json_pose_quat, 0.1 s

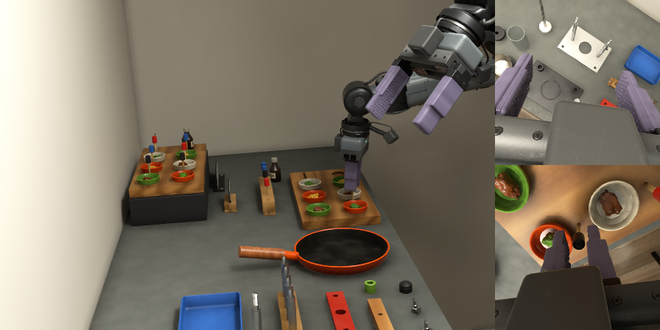R 336 -319 75, 9 -5 -99, -48 -88 0, 23. L 462 383 420, 67 22 -71, 31 -95 0, 94. Base. Camera 792 1320 673, -12 -95 -30, -99 15 -7
{"right": {"position": [0.336, -0.319, 0.075], "rotation": [0.013, 0.967, -0.250, 0.049], "gripper": 0.023}, "left": {"position": [0.462, 0.383, 0.420], "rotation": [0.060, -0.912, -0.143, -0.379], "gripper": 0.094}, "base": [0.000, 0.000, 0.000]}

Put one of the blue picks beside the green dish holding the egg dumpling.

{}
